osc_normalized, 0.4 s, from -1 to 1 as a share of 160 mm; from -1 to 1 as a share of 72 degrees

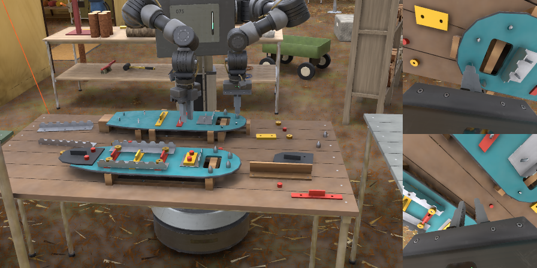R 613 -61 133, 0 0 -100, -69 73 0, 22. L 443 146 86, 1 0 -100, -15 -99 0, 0. Base. Camera 2108 -79 734, -91 4 -41, 6 100 -3

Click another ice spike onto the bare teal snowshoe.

[-0.024, 0.099, -0.005, 0.000, 0.000, 0.000, 0.60, 0.031, 0.029, 0.193, -0.003, -0.003, 0.006, 1.00, 0.000, 0.000, 0.000]
